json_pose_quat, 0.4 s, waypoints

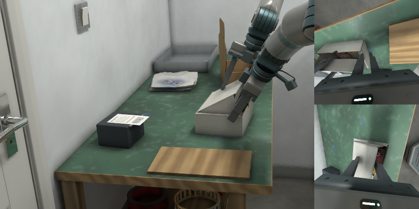R 605 -75 105, 40 -5 -91, -91 11 -40, 57. L 589 106 84, 47 -28 -84, 21 96 -20, 20. Base. Camera 499 1318 543, 25 -91 -32, -97 -24 -7
{"right": {"position": [0.605, -0.075, 0.105], "rotation": [0.137, -0.650, 0.732, -0.155], "gripper": 0.057}, "left": {"position": [0.589, 0.106, 0.084], "rotation": [0.257, 0.077, 0.955, -0.126], "gripper": 0.020}, "base": [0.000, 0.000, 0.000]}

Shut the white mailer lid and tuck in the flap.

{"right": {"position": [0.591, -0.074, 0.101], "rotation": [0.131, -0.650, 0.733, -0.151], "gripper": 0.056}, "left": {"position": [0.589, 0.107, 0.073], "rotation": [0.250, 0.079, 0.958, -0.115]}}
